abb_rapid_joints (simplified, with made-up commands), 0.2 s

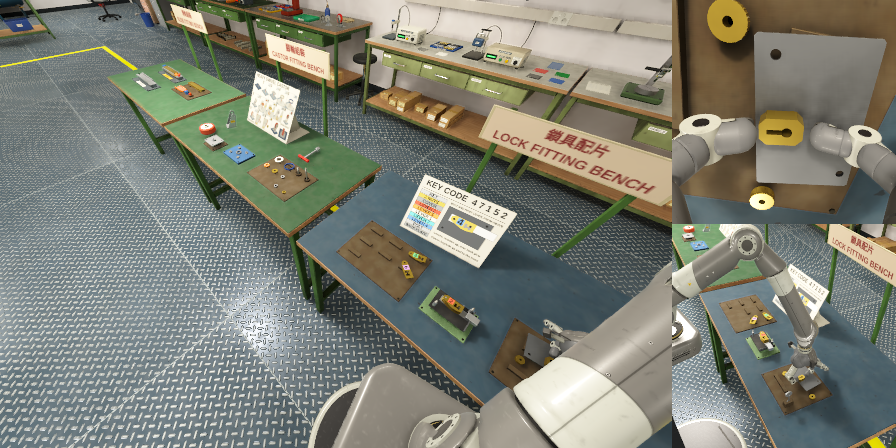R joints 24 51 -14 104 15 33 -57, 492 -307 27, -1 0 -100, 100 -9 -1, 38, tips 0 -32 158, 30 125 157, 0 29 160, -30 125 157. Torso joints 928. Base. Camera 7 195 901, 55 33 -77, 51 -86 0
MoveAbsJ [24.3,51.2,-13.7,103.7,14.7,32.7,-57.0], v10, fine, tool0;
g_MoveTo 37.9;
Set_thumb [0.0,-31.9,157.6];
Set_index [30.3,124.8,156.8];
Set_middle [0.0,29.3,159.8];
Set_ring [-30.3,124.6,157.0];
Set_torso [927.9];
Set_base [0.0,0.0,0.0];

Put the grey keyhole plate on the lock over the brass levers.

MoveAbsJ [24.5,51.4,-13.7,103.5,14.8,32.6,-57.1], v10, fine, tool0;
g_MoveTo 38.2;
Set_thumb [0.0,-31.8,157.7];
Set_index [30.3,124.8,156.7];
Set_middle [0.0,29.4,159.7];
Set_base [-0.1,0.0,0.0];
